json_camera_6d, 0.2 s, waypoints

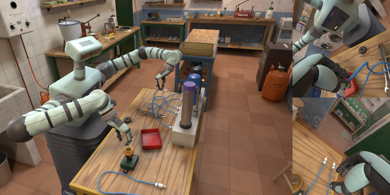R -95 183 857, 2 86 51, 84 26 -47, 23, tips 13 22 104, 18 57 105, 3 57 105. L 90 -56 1228, 9 94 32, 93 -20 30, 1, tips 13 -29 105, 21 -44 106, 6 -42 107. Base. Camera 1662, -2 -86 -50
{"right": {"position": [-0.095, 0.183, 0.857], "rotation": [0.540, -0.436, 0.720, 0.841, 0.261, -0.473], "gripper": 0.023, "thumb": [0.013, 0.022, 0.104], "index": [0.018, 0.057, 0.105], "middle": [0.003, 0.057, 0.105]}, "left": {"position": [0.090, -0.056, 1.228], "rotation": [-0.350, -0.272, 0.896, 0.932, -0.196, 0.304], "gripper": 0.001, "thumb": [0.013, -0.029, 0.105], "index": [0.021, -0.044, 0.106], "middle": [0.006, -0.042, 0.107]}, "base": [0.000, 0.000, 0.000]}

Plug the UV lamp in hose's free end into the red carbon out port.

{"right": {"position": [-0.095, 0.183, 0.857], "rotation": [0.541, -0.435, 0.720, 0.841, 0.261, -0.474], "gripper": 0.022, "thumb": [0.013, 0.022, 0.104], "index": [0.019, 0.057, 0.106], "middle": [0.003, 0.057, 0.105]}, "left": {"position": [0.146, -0.027, 1.362], "rotation": [-0.583, -0.185, 0.791, 0.798, -0.316, 0.514], "gripper": 0.000, "thumb": [0.020, -0.073, 0.078], "index": [0.013, -0.022, 0.094], "middle": [0.002, -0.019, 0.091]}, "base": [0.000, -0.001, 0.001]}
